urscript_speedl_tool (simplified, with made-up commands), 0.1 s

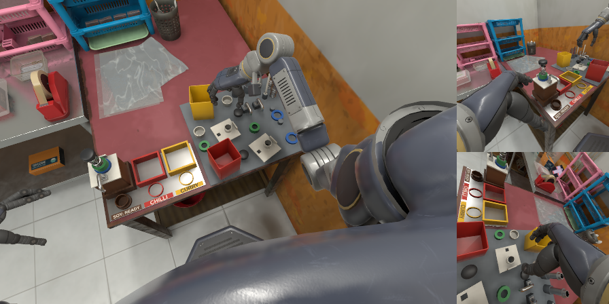R -3 572 454, 0 100 -1, -97 1 23, 60, tips 15 10 124, 24 84 125, 6 87 125, -10 40 65, -21 39 59. L -463 571 95, 55 79 26, 8 26 -96, 96, tips 15 12 123, 21 -106 124, 4 -106 125, -13 -107 122, -28 -104 102. Base. Head -22 64. Camera 763, 0 90 44, 100 0 0

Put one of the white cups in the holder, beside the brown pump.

right: speedl(in_tool([0.053, 0.187, 0.095, 0.00, 0.03, -0.59]), a=5)
right: rq_move(85)
right: set_thumb([0.000, -0.010, 0.000])
right: set_index([0.000, 0.000, 0.000])
right: set_middle([0.000, 0.000, 0.000])
right: set_ring([0.000, 0.000, 0.012])
right: set_little([0.000, 0.000, 0.000])
left: speedl(in_tool([0.000, 0.000, 0.000, 0.00, 0.00, 0.00]), a=5)
left: rq_move(0)
left: set_thumb([0.000, 0.000, 0.000])
left: set_index([0.000, 0.000, 0.000])
left: set_middle([0.000, 0.000, 0.000])
left: set_ring([0.000, 0.000, 0.000])
left: set_little([0.000, 0.000, 0.000])
set_base([0.000, 0.000, 0.00])
set_head([0.00, 0.00])
